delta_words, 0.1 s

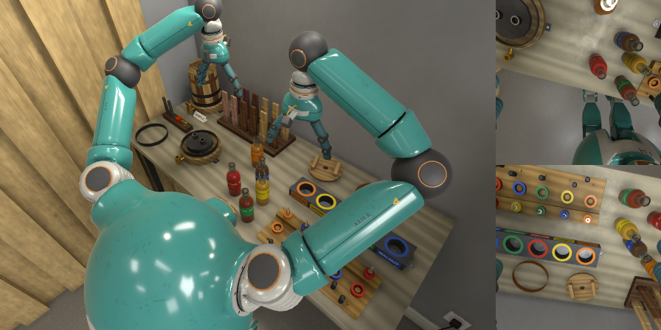R 101 481 524, 0 100 0, -85 0 52, 126, tips 0 -75 146, 12 74 147, -12 74 147. L -115 483 809, 0 100 0, 85 0 -52, 126, tips 0 75 145, 12 -74 147, -12 -74 147. Base. Camera 1726, -4 72 69, 100 5 0

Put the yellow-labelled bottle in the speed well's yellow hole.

R near 1 L up 1 near 1 tipaway 0 B540522488
